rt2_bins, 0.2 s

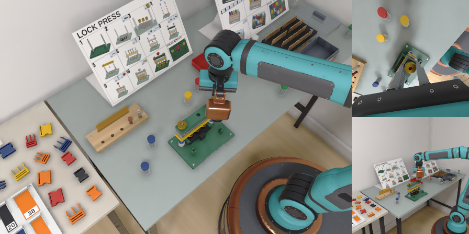R 469 -37 152, 0 0 -100, -91 -41 0, 29. Camera 304 525 949, 26 -47 -84, -88 -48 0

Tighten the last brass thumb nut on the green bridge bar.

0 128 128 128 128 128 46 254
